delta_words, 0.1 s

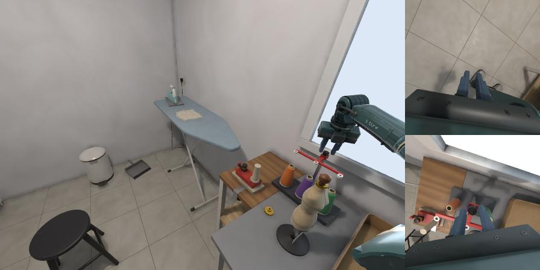R 503 386 529, 12 98 17, 88 -2 -48, 29. L -344 963 -176, -6 98 21, 66 -12 75, 15. Base. Camera 1450, 0 51 86, 100 0 0

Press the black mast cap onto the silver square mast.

R down 1 near 1 tipaway 0 L right 0 B500500500
